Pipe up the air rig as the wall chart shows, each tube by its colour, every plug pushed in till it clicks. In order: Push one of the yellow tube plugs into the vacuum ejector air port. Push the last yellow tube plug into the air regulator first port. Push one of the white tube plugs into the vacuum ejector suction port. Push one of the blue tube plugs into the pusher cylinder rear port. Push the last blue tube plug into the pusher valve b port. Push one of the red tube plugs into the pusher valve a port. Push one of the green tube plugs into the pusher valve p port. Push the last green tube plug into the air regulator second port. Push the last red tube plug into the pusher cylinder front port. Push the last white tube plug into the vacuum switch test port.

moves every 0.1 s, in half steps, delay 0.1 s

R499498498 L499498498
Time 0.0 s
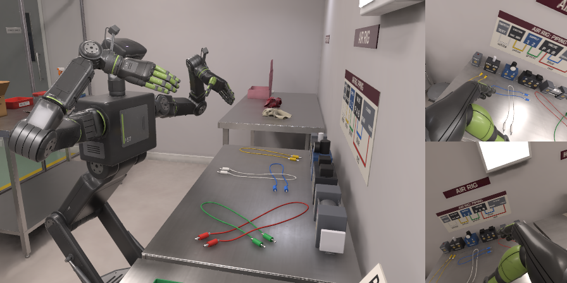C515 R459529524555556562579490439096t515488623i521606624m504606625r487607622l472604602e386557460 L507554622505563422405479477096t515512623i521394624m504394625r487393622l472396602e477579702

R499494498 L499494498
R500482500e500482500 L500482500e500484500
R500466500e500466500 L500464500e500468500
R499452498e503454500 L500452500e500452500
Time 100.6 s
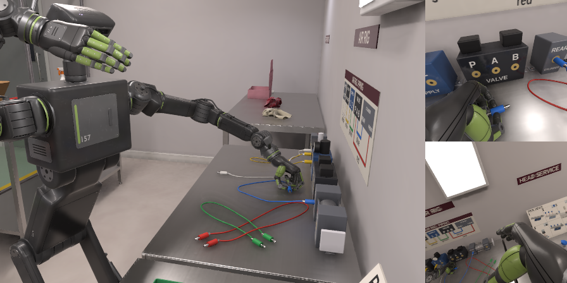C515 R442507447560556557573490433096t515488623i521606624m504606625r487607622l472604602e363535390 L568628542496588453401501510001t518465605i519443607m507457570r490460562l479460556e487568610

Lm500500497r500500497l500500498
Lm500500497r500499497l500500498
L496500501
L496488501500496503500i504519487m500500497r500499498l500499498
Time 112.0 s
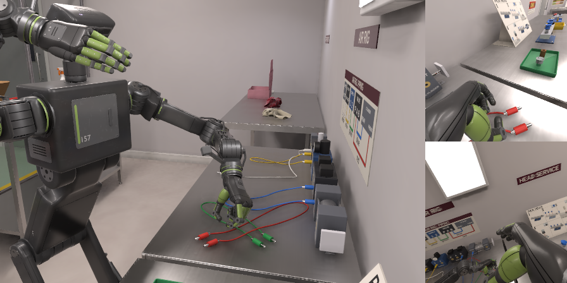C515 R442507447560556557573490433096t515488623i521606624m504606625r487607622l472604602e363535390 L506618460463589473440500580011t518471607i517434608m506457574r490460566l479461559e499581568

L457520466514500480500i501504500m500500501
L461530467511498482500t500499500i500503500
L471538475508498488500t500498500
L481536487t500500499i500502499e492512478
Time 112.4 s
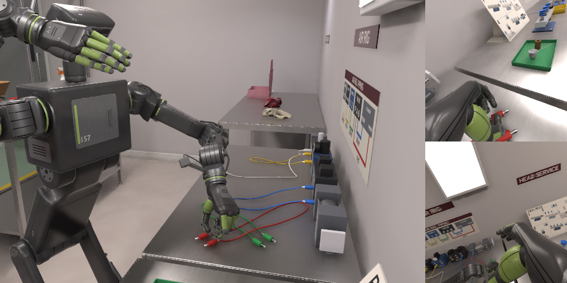C515 R442507446560556557573490433096t515488623i521606624m504606625r487607622l472604602e363535390 L498623452476595481440500580004t518467607i518440608m506457574r490460566l479461559e498583557

L492528497t500498498i501505498m500500498r500500498l500499499
L498516501t500501500i500501500m500499500r499500500l501500500
Lt499501501i500499501r500500501l500500501
L498502504499500498500m500500501r500500501l500500501
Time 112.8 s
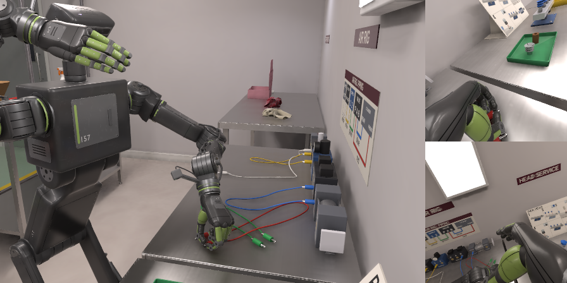C515 R442507447560556557573490433096t515488623i521606624m504606625r487607622l472604602e363535390 L496629450478596484439500580000t518465605i519443607m506457573r490460565l479461559e497585554

L498500504
Lm500500502
Lt500498500i500502500
Lt500495500i500505500m500500501
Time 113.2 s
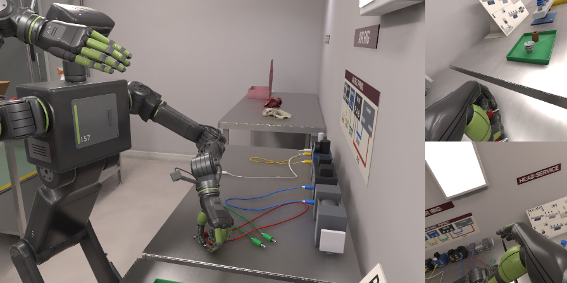C515 R442507447560556557573490433096t515488623i521606624m504606625r487607622l472604602e363535390 L496629450479596483439501580002t518466606i519441608m506457573r490460566l478461560e496585554

L497500503
Li501505500
Lt500501499i500502498
Lt500498498i501504497m500500498r500500498l501500498
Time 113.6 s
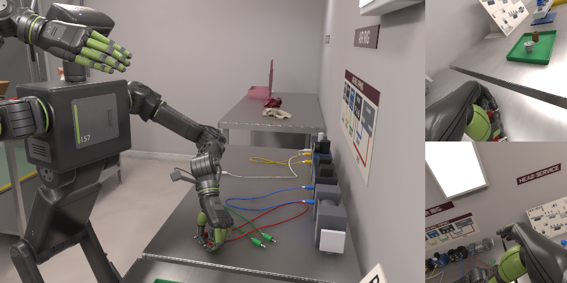C515 R442507447560556557573490433096t515488623i521606624m504606625r487607622l472604602e363535390 L496629450479596483439501580000t518462607i519445609m506457573r490460566l478461560e496585554

L498500501t501494496i501506495m500500497r500500497
L499500498t501494497i501505497m500500497r500500497l501500497
L499498496t501495498i501504499m500500497r500500497
L501496489t500498499i500502500m500500497r500500497l501500498
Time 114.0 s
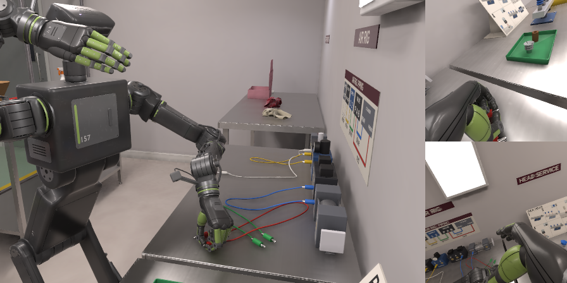C515 R442507447560556557573490433096t515488623i521606624m504606625r487607622l472604602e363535390 L496630450479596483439500580000t518462605i519446606m506457571r490460564l479461557e496586554

L501496483m500500497r500500497l500500498
L502496480m500500497r500500497l500500498
L500496479m500499498r500499498l500499498
L501496483
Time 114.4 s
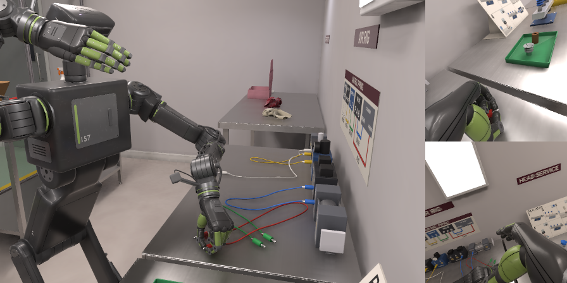C515 R442507447560556557573490433096t515488623i521606624m504606625r487607622l472604602e363535390 L496630446479596483440500580000t518463605i519446608m506457567r490460560l479461555e496586550

L501494489
Lr500499499l500499499
hold
L498498501
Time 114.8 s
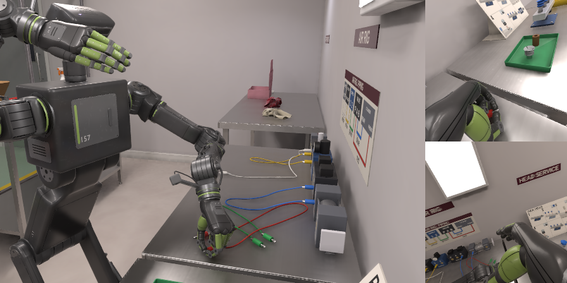C515 R442507446560556557573490433096t515488623i521606624m504606625r487607622l472604602e363535390 L496629443479596483439500580000t518463605i519446608m506456566r490459559l479459553e496585547

hold
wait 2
Lt500498499
L500496503t500499500i500501500
Lt500502500i500498500
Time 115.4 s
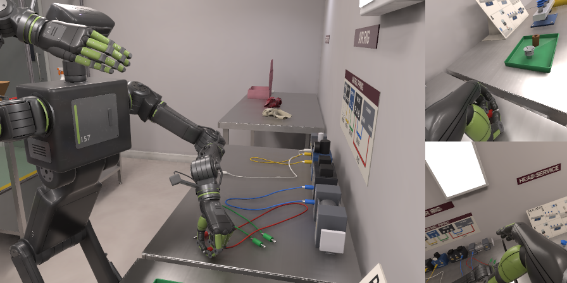C515 R442507447560556557573490433096t515488623i521606624m504606625r487607622l472604602e363535390 L496629443479596483439500580000t518463605i519446608m506456566r490459558l479459553e496585547

L501494504t500504500i500496500
L505486509498500504500t500506500i499492499m500500501r500500501l500500501
L512476514495500507500t500509502i499489500m500501504r500501504l500501503
L523472520491500511500t500506501i499492500m500500506r500501504l500501504
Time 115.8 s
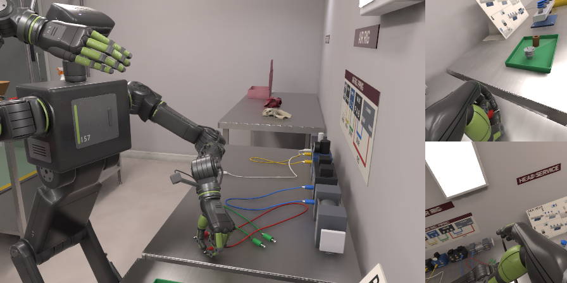C515 R442507446560556557573490433096t515488623i521606624m504606625r487607622l472604602e363535390 L497628444477596483439500580004t517467605i519441608m506456566r490459558l478459553e496585548

L532474528487500516500m500500506r500501504l500500503
L534480531489502518500m500500504r499500503l500500502
L533482529489500515500r500500502l500500502
L528486523491500511500m500500501r500500502
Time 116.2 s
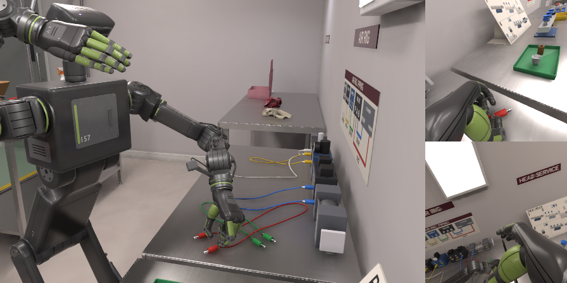C515 R442507447560556557573490433096t515488623i521606624m504606625r487607622l472604602e363535390 L503623448468592476440500580013t518473606i518433608m506456573r490460564l478460557e498583556

L523490520495500507500
L510494512m500500501l500501501
L501496504498500501500r500500501l501501501
hold
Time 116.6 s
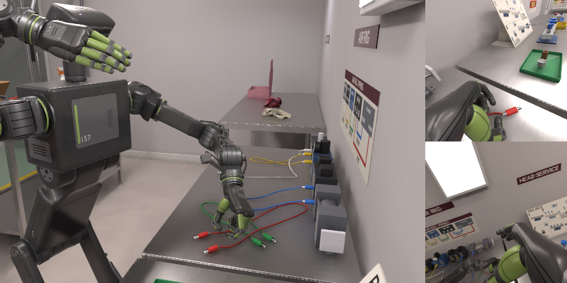C515 R442507447560556557573490433096t515488623i521606624m504606625r487607622l472604602e363535390 L507621452463588472439500579013t518473606i518433608m506456574r490460565l478460559e498583560

L500498503
L498500501
L486508493
L476518484e497506484
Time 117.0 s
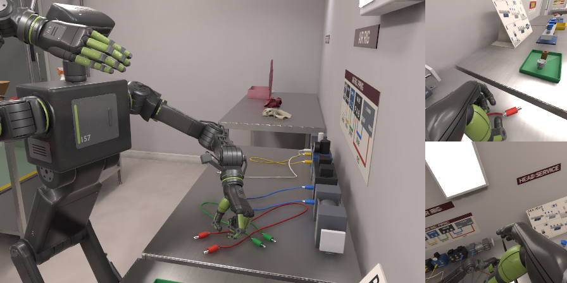C515 R442507447560556557573490433096t515488623i521606624m504606625r487607622l472604602e363535390 L507621452463588471439500579013t518473606i518433608m506456574r490460566l479461559e498583560

L472528482
L477530485
L484530490500498500500
L490522495
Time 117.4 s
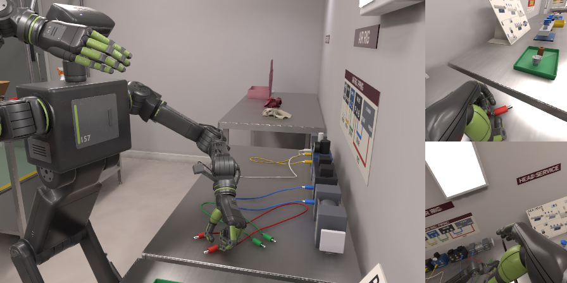C515 R442507446560556557573490433096t515488623i521606624m504606625r487607622l472604602e363535390 L502628448462588472439500580013t518473606i518433608m506456574r490460566l479461559e497585557

hold
L497502503
hold
hold
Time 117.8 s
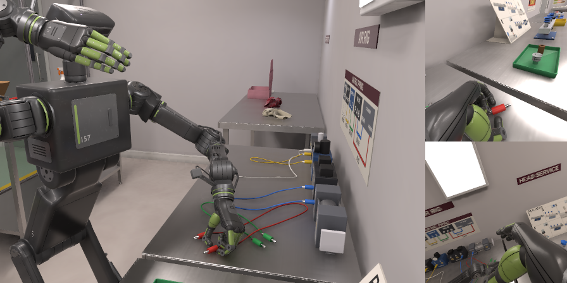C515 R442507447560556557573490433096t515488623i521606624m504606625r487607622l472604602e363535390 L501629447463588471439500579013t518472606i518433608m506456574r490460566l479461559e496587556

Lt500495500i500505500
hold
Li501505500
Li501505500
Li500505500
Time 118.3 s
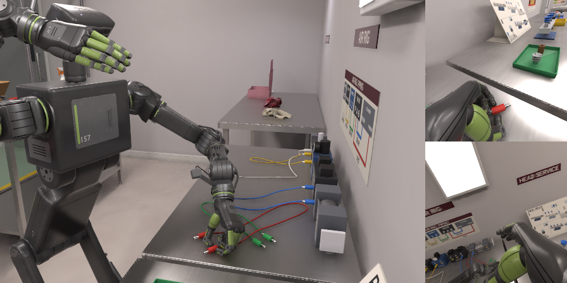C515 R442507447560556557573490433096t515488623i521606624m504606625r487607622l472604602e363535390 L501630447463588471439500579006t518468606i518438608m506456574r490460566l479461559e496587556

Lt499498500i500505500
Lt500499499i501503499
Lt501489495i502511494m500500497r500500498l500500498
Lt502481490i504517489r500500497
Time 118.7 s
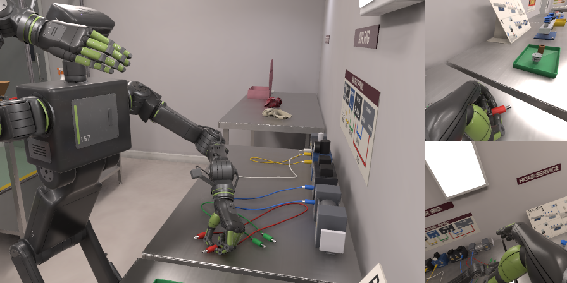C515 R442507447560556557573490433096t515488623i521606624m504606625r487607622l472604602e363535390 L501629447463588471439500579003t518467606i518442608m506456574r490460566l479461559e496587556

Lt502479488i504519487m500500497r500500497l501500497
L500500503m500500497r500500497
Li504519488m500500497r500500497l501500498
Lm500500497r500500497l500500498
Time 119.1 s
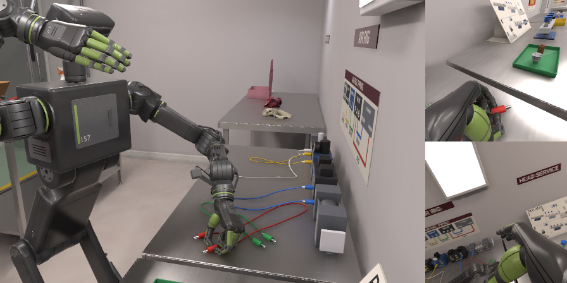C515 R442507447560556557573490433096t515488623i521606624m504606625r487607622l472604602e363535390 L501630447463588471439500579001t518466606i519443607m507456570r490460563l479461556e496587556

Lt502479487m500500497r500500497l500500498
hold
L501492504i504520487m500500497r500499497l500499498
L502478509
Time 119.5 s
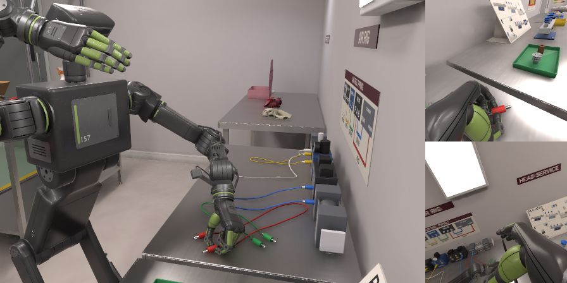C515 R442507447560556557573490433096t515488623i521606624m504606625r487607622l472604602e363535390 L501630447463588471439500579001t518465606i519443608m507456567r491460559l479460554e496587556

L508460519501494502500t502480488i504519487m500500497l500499498
L520450538503486503500t502484491i503515491m500499498r499499498l500499498
L531452555505474503500t501488494i502512494m500499498
L538460565507462505500m500499499r500499499l500499499
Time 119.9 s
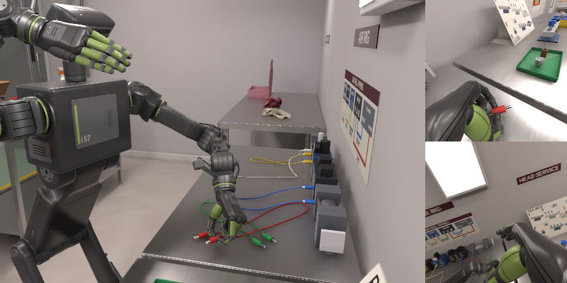C515 R442507446560556557573490433096t515488623i521606624m504606625r487607622l472604602e363535390 L503623451463588471435498576001t518465606i519443608m507456563r490459557l478459551e497584560

L540468568507456508500t502486492i503514492r500498499
L540476568505454509500t502484491i503515490
L539482567505454509500t502482490i504517489e501486544
L538488565505454509500t502480488i504519487
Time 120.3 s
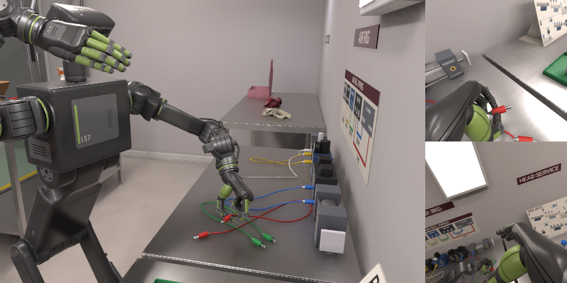C515 R442507447560556557573490433096t515488623i521606624m504606625r487607622l472604602e363535390 L512616465470588463415492552002t518466606i519443608m507455562r490457555l478458551e498582571

L538490562505454509500t503478486i505520486
L536492561503454510500i505520486
L535492559502454511500
L535494559502454511500t502480488i504519487
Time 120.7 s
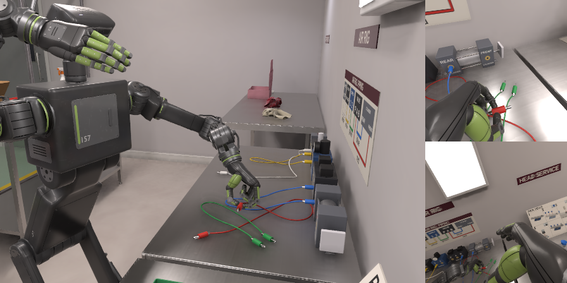C515 R442507447560556557573490433096t515488623i521606624m504606625r487607622l472604602e363535390 L521613478478587456403485519002t518466606i518443608m507455562r490457555l478458551e497580579

L535496557502454511500t502483490i503516490
L535496557501454510500t502487493i503513493
L535498557499454508500t501489494i501511494e497490521
L535498557498454510500
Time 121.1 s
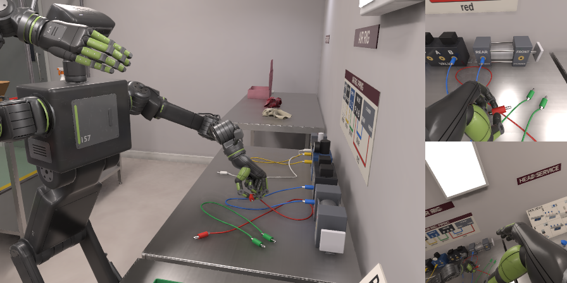C515 R442507447560556557573490433096t515488623i521606624m504606625r487607622l472604602e363535390 L529612491488586450404477484002t517466607i518443608m507455562r490457555l478458551e496579584

L537498555496454511500
L537500555496454511500
L537500555497454508500
L538502557497454508500
